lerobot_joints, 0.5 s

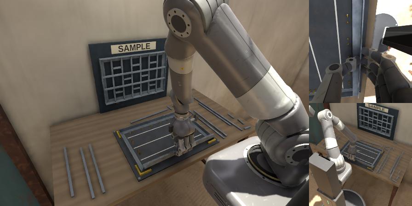R joints -56 41 -48 136 45 43 127, 380 65 67, -14 -2 -99, -99 -5 14, 0, tips 0 -11 175, 30 9 177, 0 9 178, -30 9 177. Torso joints 808. Base. Camera -61 455 680, 75 -40 -53, -45 -89 3
{"j1.pos": -55.5, "j2.pos": 41.5, "j3.pos": -48.0, "j4.pos": 135.6, "j5.pos": 45.1, "j6.pos": 43.1, "j7.pos": 126.9, "grip.pos": 0, "thumb_x.pos": 0.0, "thumb_y.pos": -11.4, "thumb_z.pos": 175.2, "index_x.pos": 30.3, "index_y.pos": 8.8, "index_z.pos": 177.4, "middle_x.pos": 0.0, "middle_y.pos": 8.8, "middle_z.pos": 177.6, "ring_x.pos": -30.3, "ring_y.pos": 8.8, "ring_z.pos": 177.4, "t1.pos": 808.0, "forward.pos": 0.0, "left.pos": 0.0, "turn_left.pos": 0.0}

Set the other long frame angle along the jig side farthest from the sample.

{"j1.pos": -53.9, "j2.pos": 43.6, "j3.pos": -45.1, "j4.pos": 135.4, "j5.pos": 50.2, "j6.pos": 39.9, "j7.pos": 125.1, "grip.pos": 0, "thumb_x.pos": 0.0, "thumb_y.pos": 11.6, "thumb_z.pos": 163.2, "index_x.pos": 30.3, "index_y.pos": -4.8, "index_z.pos": 170.7, "middle_x.pos": 0.0, "middle_y.pos": -3.9, "middle_z.pos": 171.8, "ring_x.pos": -30.3, "ring_y.pos": -1.6, "ring_z.pos": 173.1, "t1.pos": 808.1, "forward.pos": 0.0, "left.pos": 0.0, "turn_left.pos": 0.0}
